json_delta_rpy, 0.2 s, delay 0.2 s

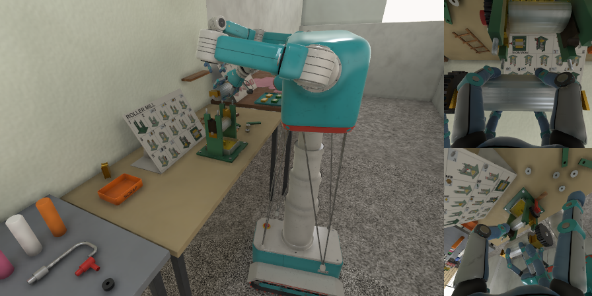R 470 -189 368, 0 33 -94, -97 22 7, 41, tips 0 -27 123, 92 0 112, 0 27 123, -96 0 109. L 407 -76 297, 72 -16 -68, -32 79 -52, 73, tips 0 45 123, 45 0 123, 0 -42 123, -43 0 123. Base. Camera 98 994 619, 26 -83 -49, -96 -26 -6

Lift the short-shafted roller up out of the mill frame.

{"right": {"grip": 0.33}, "left": {"position": {"x": -3.1, "y": -16.2, "z": 0.5}, "grip": 0.46}}
